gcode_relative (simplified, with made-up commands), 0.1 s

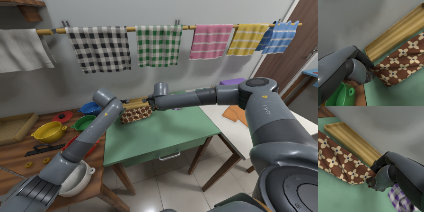R 667 -146 843, 1 1 -100, 100 5 1, 0, tips 17 42 122, 25 58 124, 6 55 124, -14 43 56. L 666 72 857, 2 0 -100, -100 -3 -2, 0, tips 18 -44 121, 24 -57 125, 6 -52 123, -14 -43 57. Base. Head -17 40. Camera 132 -25 1319, 73 -23 -64, -30 -95 0

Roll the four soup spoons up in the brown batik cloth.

T1 G91 G1 X0.1 Y-0.8 Z2.0
T2 G91 G1 X0.8 Y0.4 Z3.0 A0.0 B0.0 C0.0 S0.2
